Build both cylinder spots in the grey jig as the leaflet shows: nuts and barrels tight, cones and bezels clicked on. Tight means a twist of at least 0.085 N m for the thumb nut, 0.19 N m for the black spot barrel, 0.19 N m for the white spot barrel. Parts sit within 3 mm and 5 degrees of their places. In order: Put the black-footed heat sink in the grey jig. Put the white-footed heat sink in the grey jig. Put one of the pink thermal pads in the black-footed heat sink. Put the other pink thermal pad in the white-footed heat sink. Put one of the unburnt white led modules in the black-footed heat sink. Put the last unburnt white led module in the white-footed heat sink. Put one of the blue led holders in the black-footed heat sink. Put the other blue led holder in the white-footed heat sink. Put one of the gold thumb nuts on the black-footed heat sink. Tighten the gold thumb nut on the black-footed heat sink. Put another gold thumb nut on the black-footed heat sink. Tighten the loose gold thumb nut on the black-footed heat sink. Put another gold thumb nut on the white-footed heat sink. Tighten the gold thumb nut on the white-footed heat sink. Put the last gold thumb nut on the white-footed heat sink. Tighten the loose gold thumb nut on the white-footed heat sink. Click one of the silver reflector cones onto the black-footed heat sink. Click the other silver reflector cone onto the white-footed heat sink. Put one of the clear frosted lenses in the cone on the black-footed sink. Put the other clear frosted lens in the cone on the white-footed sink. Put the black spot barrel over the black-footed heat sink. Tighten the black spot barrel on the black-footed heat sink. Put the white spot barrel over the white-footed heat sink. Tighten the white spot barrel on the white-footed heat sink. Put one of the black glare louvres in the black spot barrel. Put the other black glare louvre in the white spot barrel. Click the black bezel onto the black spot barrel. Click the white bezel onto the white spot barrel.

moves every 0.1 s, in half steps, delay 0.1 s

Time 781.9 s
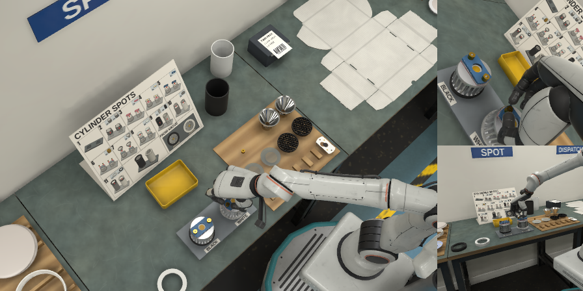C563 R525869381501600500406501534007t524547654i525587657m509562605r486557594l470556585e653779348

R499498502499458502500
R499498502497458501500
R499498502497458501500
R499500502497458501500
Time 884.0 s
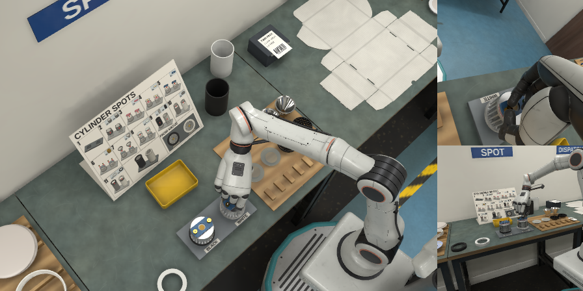C563 R534870390499600499484499401000t524552654i526580656m509561597r486557587l470557578e618783368

R502500501500524500500m500500496r499501496l500501497
R504500502500560500500m500501497r499501497l500501497
R504498502499582502500m500501497r499501497l500501498
R505498503499588502500t501504499i501496499m500502498r500502498
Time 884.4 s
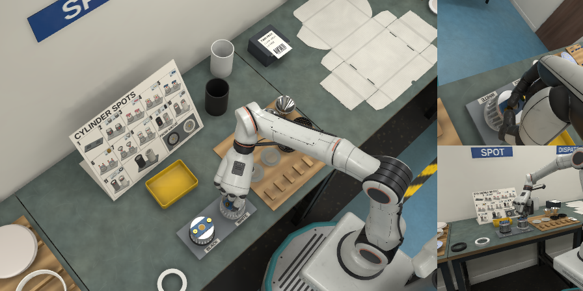C563 R534870390500600499464500407000t524551654i526580656m509562592r486558582l469558574e622781366

R505498503501588503500t501505498i501495498m500502498
R505498503503586504500t502506498r500502499
R506498501503578504500t502508497i501493496
R504498500502568505500
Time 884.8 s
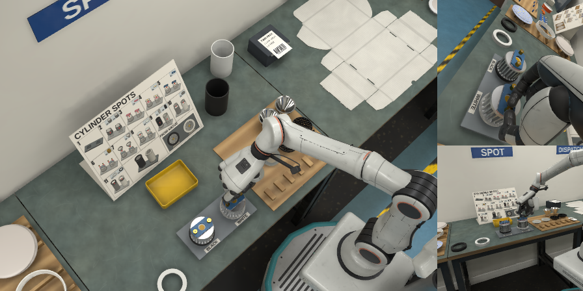C563 R534870391501600499414500449000t524551654i526580656m509564589r486560580l469559573e639778354

R504498500503560504500t502508497i502492496
R504500500503554504500i501492497
R503500499503548504500
R503500499502544501500
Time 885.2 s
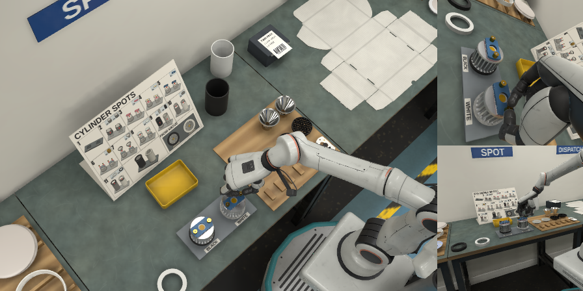C563 R535870391500600499400500494000t524552654i526579656m509564589r486561580l469559573e651778346

R503500499502542501500
R503500499502542501500
R503500499502540501500
R503500499502538501500
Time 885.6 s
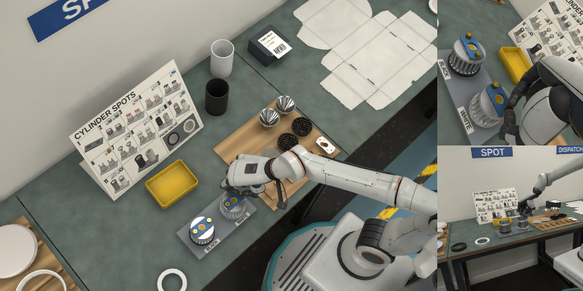C563 R535870391499600499404500527000t524552654i526579656m509564589r486561580l469559573e658780343

R501500498500538500500
R501500498500540500500
R503500499501542498500
R504502497501546498500
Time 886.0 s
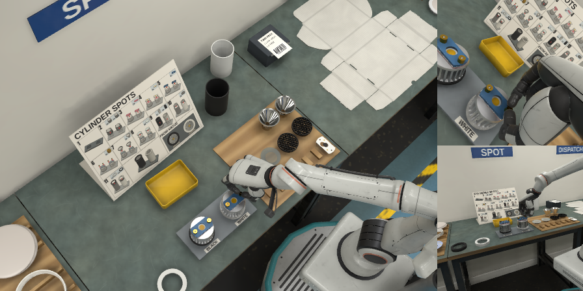C563 R535870391499600498416500554000t524552654i526579656m509564589r486561580l469559573e661780345

R501502498501548498500
R501502498501552498500
R501502498501568498500
R501500498501582498500
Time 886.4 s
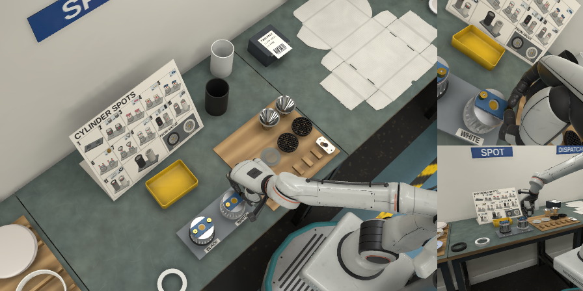C563 R536870391498600498442500581000t524552654i526579657m509564589r486561580l469559573e659779348

R499500497500586496500
R499502497500588496500
R499502497500588496500
R500502496499580497500
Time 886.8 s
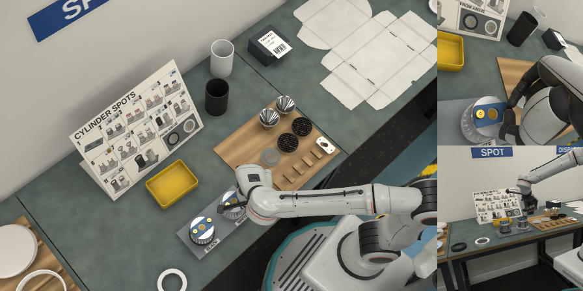C563 R536870390498600499503501600000t524552654i526579657m509564589r486561580l469559573e641778352

R499502497499548497500
Rt502506498i501494497
R500502500499502497500t500502499i500498499
Rt500499500i500501500
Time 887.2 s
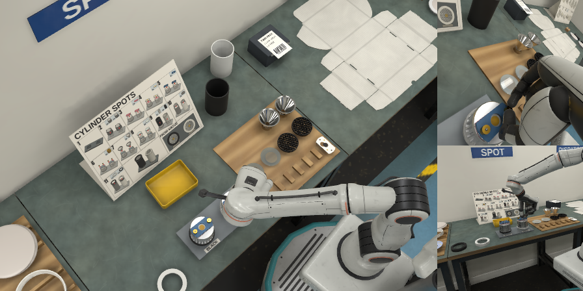C563 R536870390498600500540501592000t524552654i526579657m509564589r486561580l469559573e629779352

Rt500498500i500501500
Rt500497500i500501500
Rt500497500i500502500
Rt500496500i499506499m500499503r500499502l500499502
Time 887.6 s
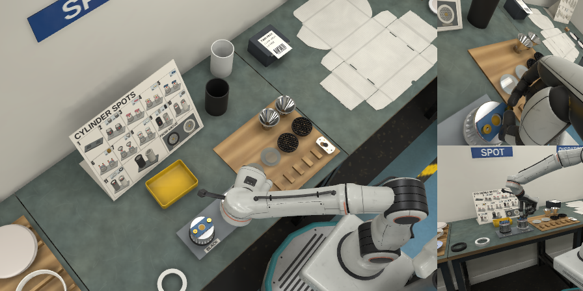C563 R536870390499600500540501592002t524550654i526582657m509564589r486561580l469559573e628779352

Ri499506499m500498509
Ri499504500m500497511r500497508l501498507
Ri500500501m500499510r500498506l501499505
Ri500499500m500500503l500499503
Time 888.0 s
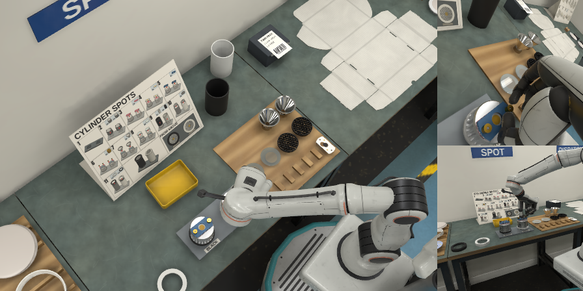C563 R536870390499600500540501592008t524546654i525588656m509562598r486559584l469557576e628779352

Rm500500503r500500503l500500502
Rt501500501m499500503l500500502
Rr500500503l501500502
Rm500501502r500500503l501500502
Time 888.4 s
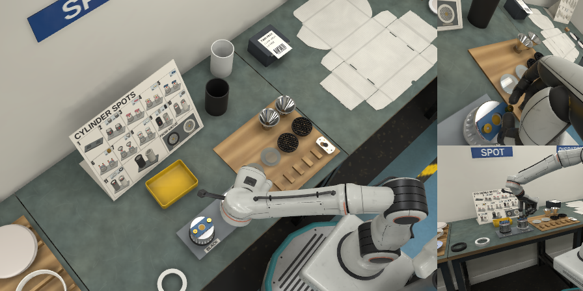C563 R536870390499600500540501592007t524546654i525588656m509561603r486558590l469557581e628779352

R504498502500496500500r500500503l501500502
R504494502499482497500l500500502
R502490501499464497500l500499502
R501492503500440500500
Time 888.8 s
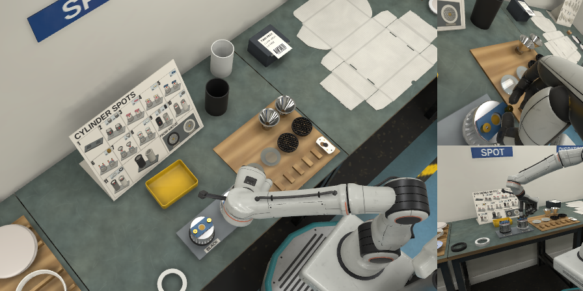C563 R536870390500600499534501594008t525546655i525588657m509562605r486558593l470557583e629779352

R503496504499418502500r500499501l501499501
R503498504499410502500
R503496504500412504500
R501496503500422504500
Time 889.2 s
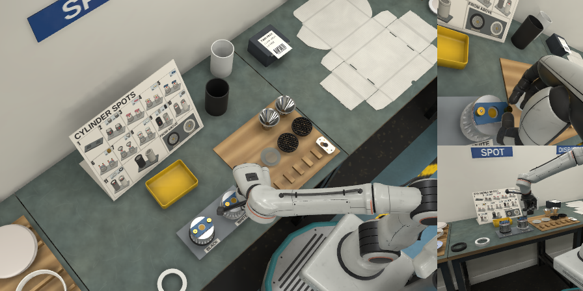C563 R536869391502600499479501598008t525546655i525588657m509562605r486557594l470555585e646778351

R502496501500432504500
R502498501498440504500
R501496503498448504500
R499496502500456504500
